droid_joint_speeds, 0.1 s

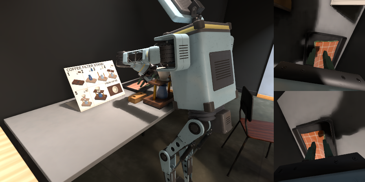R joints 104 41 -113 103 -131 50 -20, 557 -185 62, 49 12 -86, -85 -17 -50, 24. L joints 96 15 -104 99 -135 82 16, 503 36 60, 49 11 -87, 85 18 50, 24. Torso joints 467. Base. Camera -535 931 531, 72 -60 -36, -63 -78 4

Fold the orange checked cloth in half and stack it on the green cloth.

[0.05, 0.06, 0.02, 0.11, 0.04, 0.07, -0.01, 0.78, 0.03, 0.00, 0.04, 0.07, 0.05, 0.07, 0.02, 0.78, 0.001, 0.000, 0.000, 0.00]
